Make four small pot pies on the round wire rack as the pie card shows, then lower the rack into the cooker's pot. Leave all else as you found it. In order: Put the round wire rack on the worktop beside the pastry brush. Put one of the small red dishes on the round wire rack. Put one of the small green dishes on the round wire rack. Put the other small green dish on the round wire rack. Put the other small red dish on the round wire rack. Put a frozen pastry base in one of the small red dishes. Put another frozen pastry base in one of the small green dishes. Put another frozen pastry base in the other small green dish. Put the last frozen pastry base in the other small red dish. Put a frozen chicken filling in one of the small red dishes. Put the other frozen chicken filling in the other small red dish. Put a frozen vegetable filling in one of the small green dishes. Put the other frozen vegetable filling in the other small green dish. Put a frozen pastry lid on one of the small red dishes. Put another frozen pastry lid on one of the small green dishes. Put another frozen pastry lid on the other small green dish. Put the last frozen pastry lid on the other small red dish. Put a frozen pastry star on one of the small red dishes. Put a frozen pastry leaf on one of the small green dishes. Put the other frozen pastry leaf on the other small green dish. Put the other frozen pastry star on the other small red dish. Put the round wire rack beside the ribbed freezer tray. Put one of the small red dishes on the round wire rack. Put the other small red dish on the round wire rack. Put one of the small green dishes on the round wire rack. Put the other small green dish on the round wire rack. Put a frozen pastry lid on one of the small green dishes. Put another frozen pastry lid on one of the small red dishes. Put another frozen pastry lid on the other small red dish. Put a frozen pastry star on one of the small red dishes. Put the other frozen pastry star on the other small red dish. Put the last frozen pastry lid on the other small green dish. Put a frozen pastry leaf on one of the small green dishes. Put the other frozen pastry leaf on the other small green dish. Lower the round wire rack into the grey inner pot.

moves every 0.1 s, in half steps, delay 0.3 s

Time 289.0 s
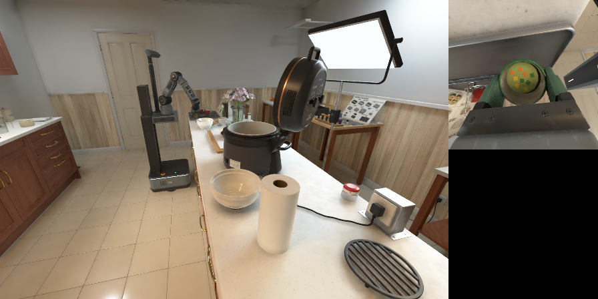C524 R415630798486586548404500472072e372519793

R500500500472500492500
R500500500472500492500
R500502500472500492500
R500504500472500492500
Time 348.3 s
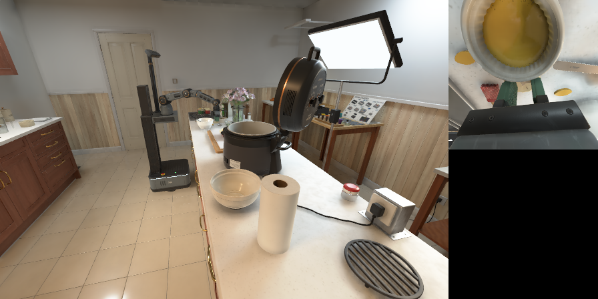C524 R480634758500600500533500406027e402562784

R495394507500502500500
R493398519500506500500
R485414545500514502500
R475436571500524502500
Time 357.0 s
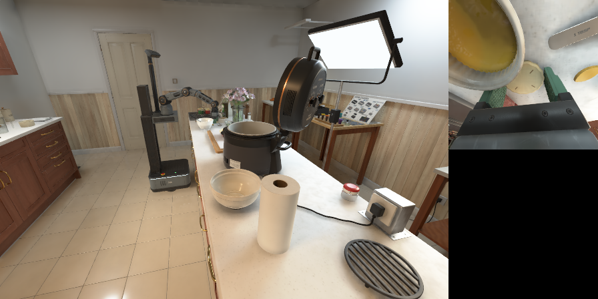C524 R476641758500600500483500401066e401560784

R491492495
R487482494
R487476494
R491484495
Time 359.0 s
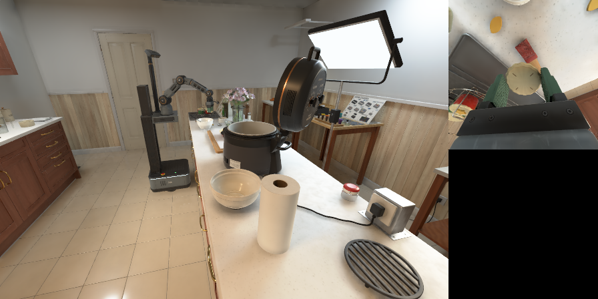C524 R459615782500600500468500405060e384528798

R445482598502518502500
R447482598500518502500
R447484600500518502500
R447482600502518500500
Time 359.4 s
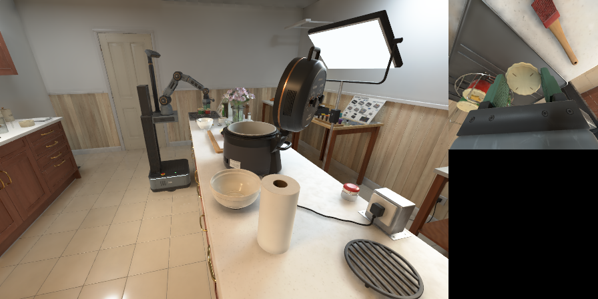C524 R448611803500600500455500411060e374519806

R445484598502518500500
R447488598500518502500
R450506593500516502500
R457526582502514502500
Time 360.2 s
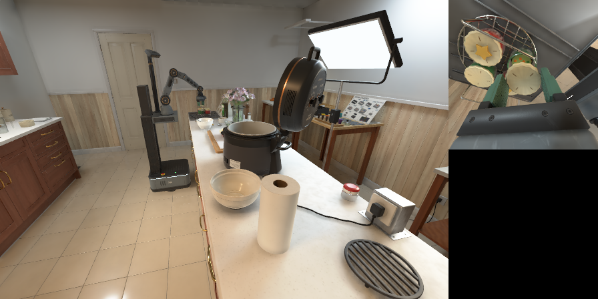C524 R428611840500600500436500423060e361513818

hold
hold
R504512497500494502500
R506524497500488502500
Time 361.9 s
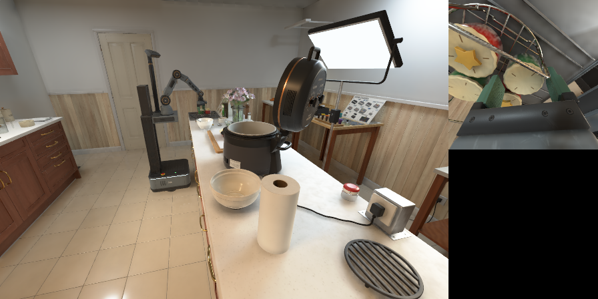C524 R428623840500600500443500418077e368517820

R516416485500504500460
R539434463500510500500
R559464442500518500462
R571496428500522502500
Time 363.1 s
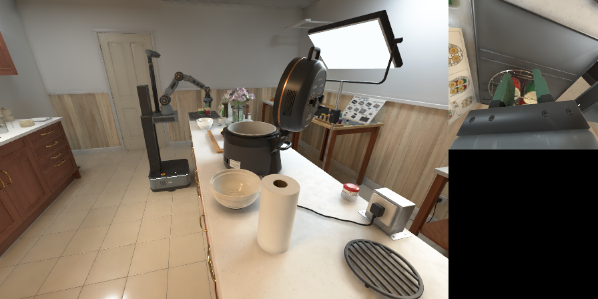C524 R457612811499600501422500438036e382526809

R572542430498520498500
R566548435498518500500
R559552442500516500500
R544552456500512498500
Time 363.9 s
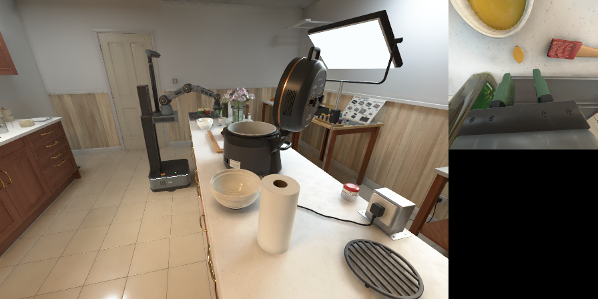C524 R483629785499600500408499460036e403556797

hold
R502516500500502500500
R504530499
R504536499500502500500
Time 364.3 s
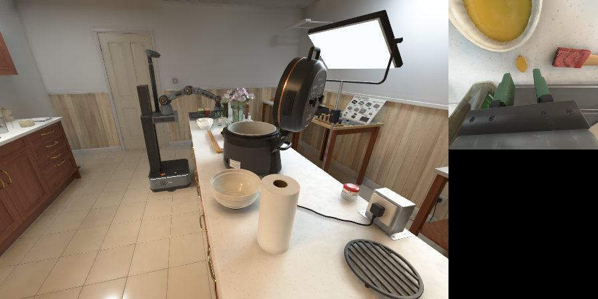C524 R484632784500600500408500461036e403558797

R502530500500502498500
R500524500
R500516500
R502510500
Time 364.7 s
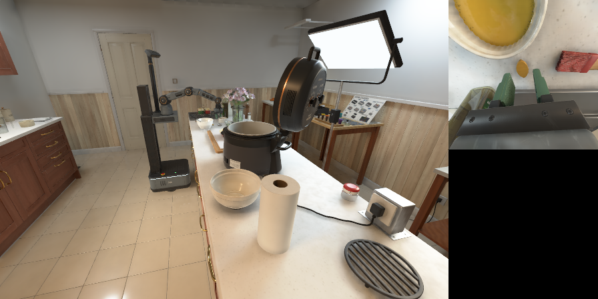C524 R484638784500600500408500462036e405562797

R500506500
R500504500
hold
R500500500500500500480
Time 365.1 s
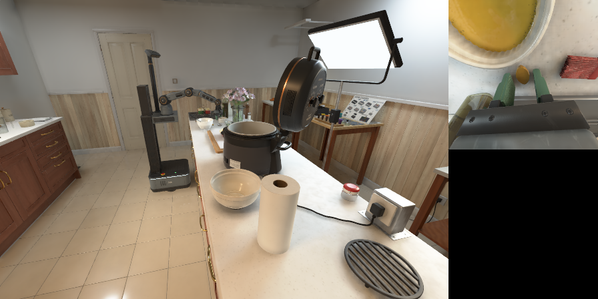C524 R484641784500600500407500462036e405563797

hold
hold
hold
hold
hold
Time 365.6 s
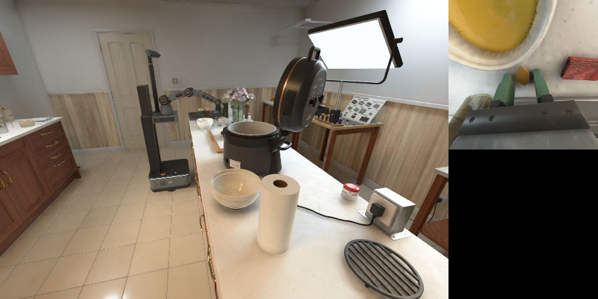C524 R484641784500600500407500462035e405563797

hold
hold
R500498500
R500480500
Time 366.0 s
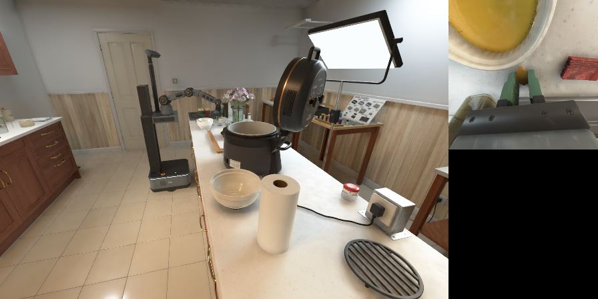C524 R484641784500600500407500462019e405563797

R500456500
R500430500
R498414500
R498400500
R498394502
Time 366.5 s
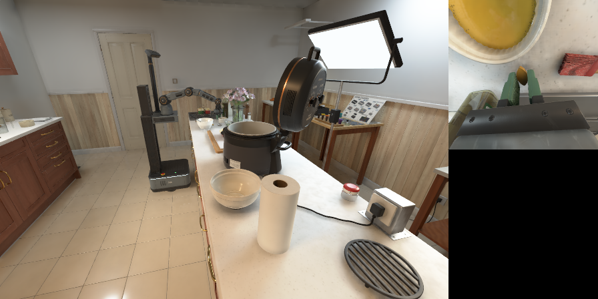C524 R484635784500600500407500462018e404559797

R494396513
R486408529
R471436557500502502500
R461464581500504502500
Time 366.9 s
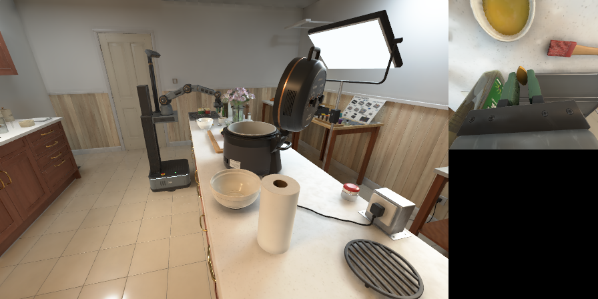C524 R484614784501600500407501462018e400550798

R455486594500506500500
R453498597
R453502595500504500500
R453504597500504502500
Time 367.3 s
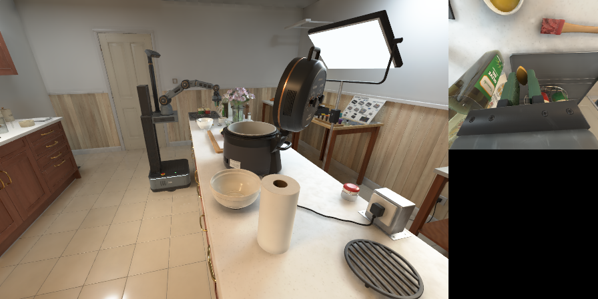C524 R478602798500600500407500464018e393537805

R453502597500504502500
R453502597500504500500
R453502597500504500500
R453504597500504500500
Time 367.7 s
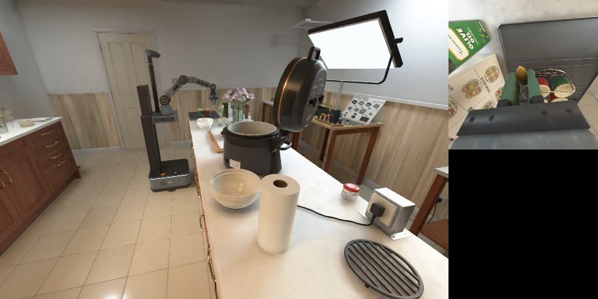C524 R468603818500600500406500467018e385529813

R453504597502504502500
R453502597502504502500
R453504595500506500500
R455510594
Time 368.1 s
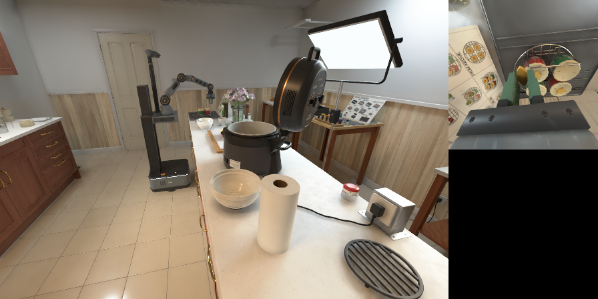C524 R458603839500600499405500470018e379524821

R459526586500504500500
R465542573
R479552544
R491550518
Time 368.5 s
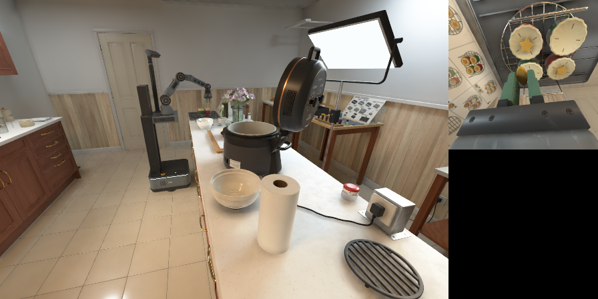C524 R448605859501600499404500473018e375524829

R498532502
hold
hold
hold
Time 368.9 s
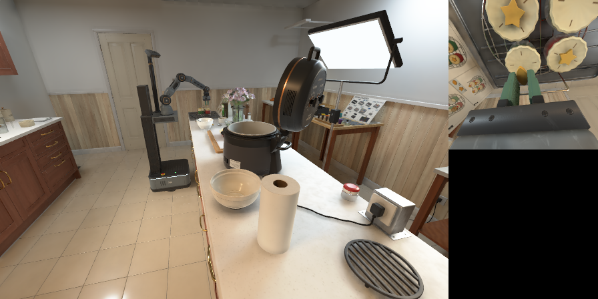C524 R444615867500600499403500474018e377526833

R500506500
R500516500502502500500
R500524500
R502526498
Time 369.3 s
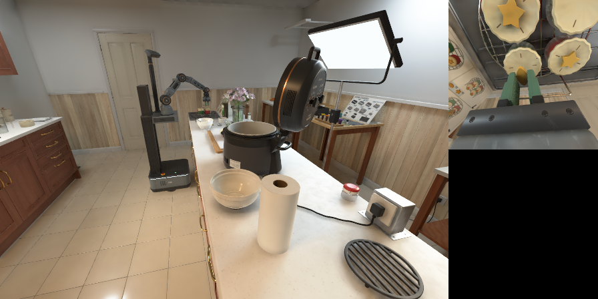C524 R444616867500600499403500474018e377527833

R500522498
R500516500500500500512
hold
hold
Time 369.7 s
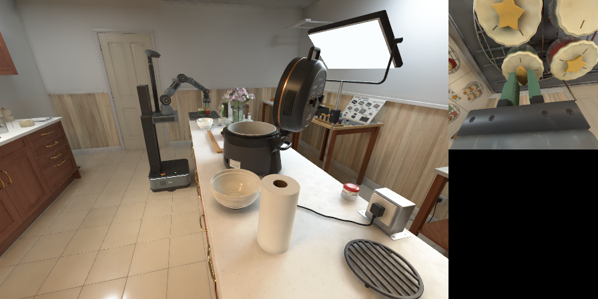C524 R444621867500600500403500475018e379528833

hold
R500496500
R500474498500498500500
R500450490500496500500
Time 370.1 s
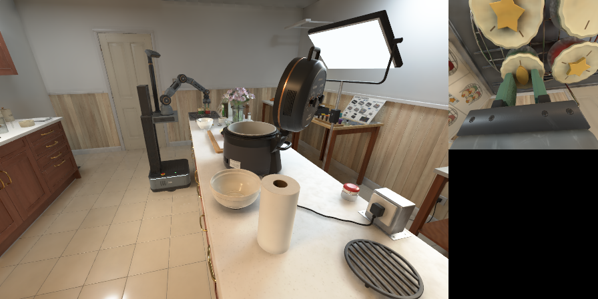C524 R444622867500600500403500475030e379528833

R507436466500488500500
R513438441500476500523
R517454420500468500500
R518474408498464500500
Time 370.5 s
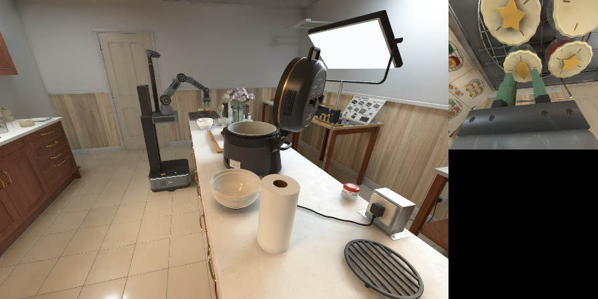C524 R445613864500600500404500471030e376525831

R519490404498464500500
R521498405500464500500
R521504405500462500500
R521508405498462500500
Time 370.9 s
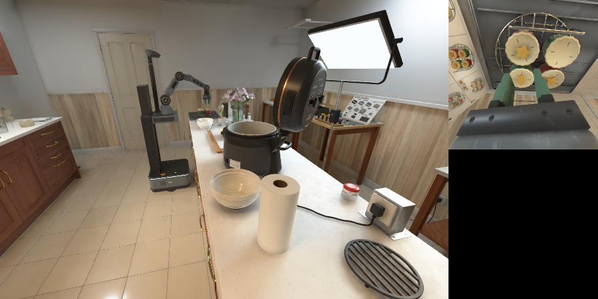C524 R448606846500600500415500448046e374521822

R519512406498462500500
R519514406500462500500
R521516405500462500500
R521518405498464500500
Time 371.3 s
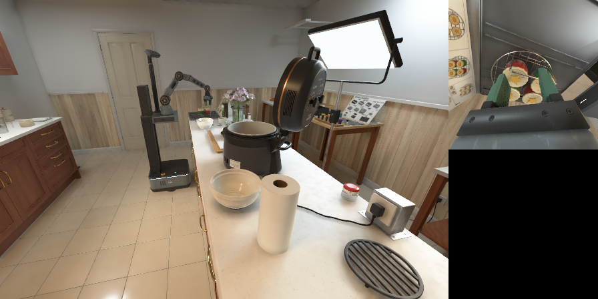C524 R452608826500600500432500427053e376521815

R520520408498464500500
R519520406500462500500
R521520405500462498500
R519522406500462498500
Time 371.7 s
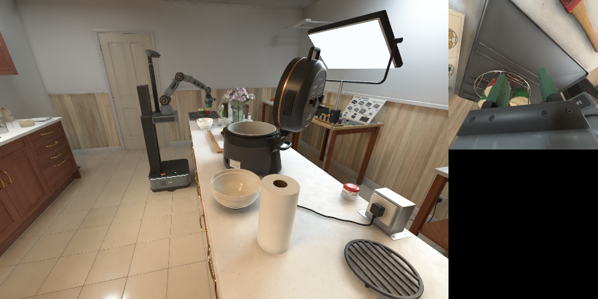C524 R457612806499600500454500411053e381524807

R519524406498462500500
R519522406498464500500
R519522406500464500500
R519524406500462498500
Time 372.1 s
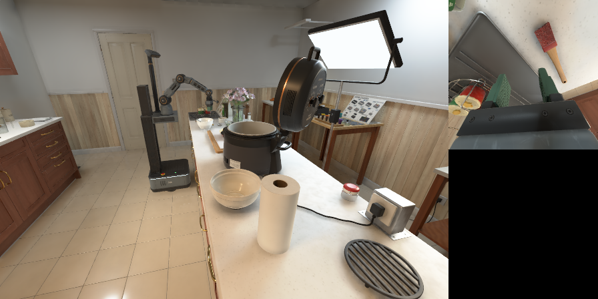C524 R461616786500600500481500402053e385529799

R521524405500462498500
R521524405498462500500
R519526406498462500500
R519528406500464498500
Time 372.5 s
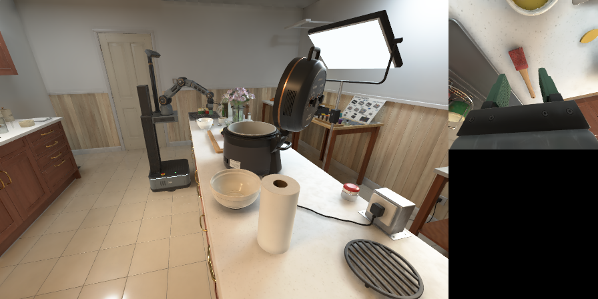C524 R465621766500600501508501400053e390537789

R520528408500464498500
R518528414498466500500
R515528429498470500500
R511526445500478498500
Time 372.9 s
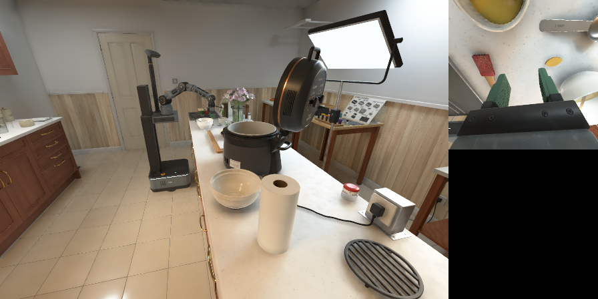C524 R469627746500600501535501406053e395551779

R507516470500488498500
R502506489
hold
hold
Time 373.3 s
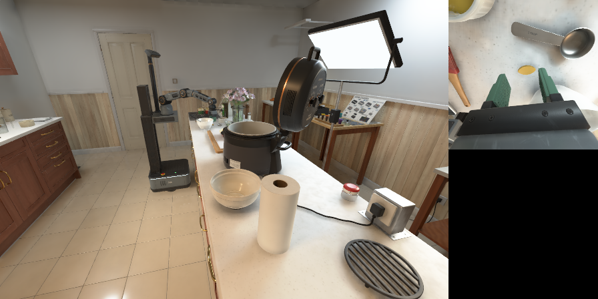C524 R471632734500600501550500413053e398564773

R505514503500506500500
R507530505500510500500
R507536503500510500500
R504530501500508500500
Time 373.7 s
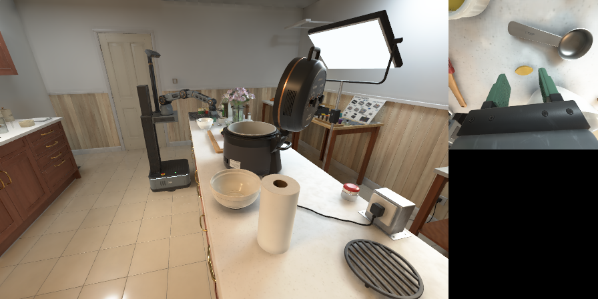C524 R471633734500600500549500413053e398565773

R500522500
R500516500
R500512500
R500508500
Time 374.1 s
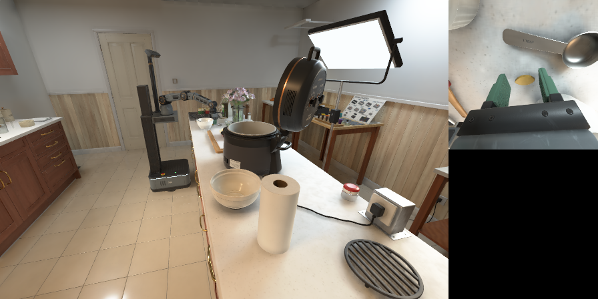C524 R472640734500600500544500410053e399570773

hold
hold
R500500500500500500477
hold
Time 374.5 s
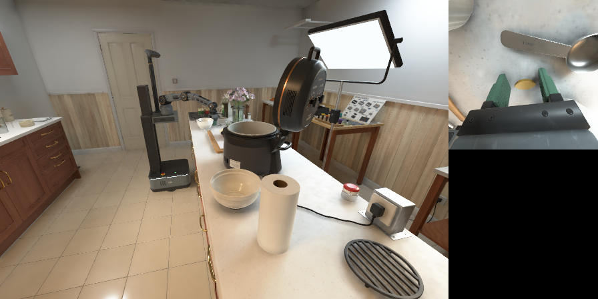C524 R472641734500600500544500410053e399571773

hold
hold
hold
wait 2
R500496500
